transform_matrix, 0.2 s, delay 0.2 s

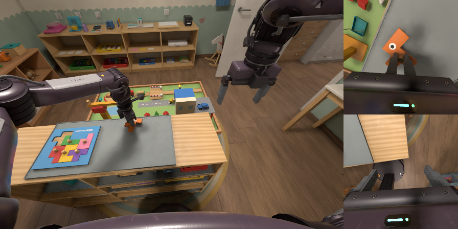R 425 -239 338, 0 0 -100, 0 -100 0, 110. L 563 194 56, 0 0 -100, -87 -49 0, 13. Base. Camera 124 -14 624, 65 -2 -76, -4 -100 -1
right matrix: 1.000 0.000 -0.001 0.425 0.000 -1.000 0.001 -0.239 -0.001 -0.001 -1.000 0.338; gripper: 0.110
left matrix: 0.486 -0.874 0.002 0.563 -0.874 -0.486 0.003 0.194 -0.001 -0.003 -1.000 0.056; gripper: 0.013
base: 0.000 0.000 0.000

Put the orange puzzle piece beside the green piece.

right matrix: 1.000 0.000 0.000 0.425 0.000 -1.000 0.002 -0.239 0.000 -0.002 -1.000 0.338
left matrix: 0.514 -0.858 -0.001 0.552 -0.858 -0.514 0.006 0.257 -0.005 -0.002 -1.000 0.086; gripper: 0.000
